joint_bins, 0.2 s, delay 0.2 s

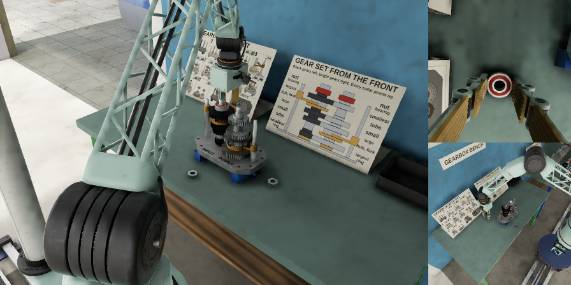R joints -30 57 81 0 42 -60, 823 460 28, 0 0 -100, -100 0 0, 45. Torso joints 155. Camera -160 -394 798, 61 57 -55, 69 -73 0

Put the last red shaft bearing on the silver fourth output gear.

128 119 129 128 135 128 52 128
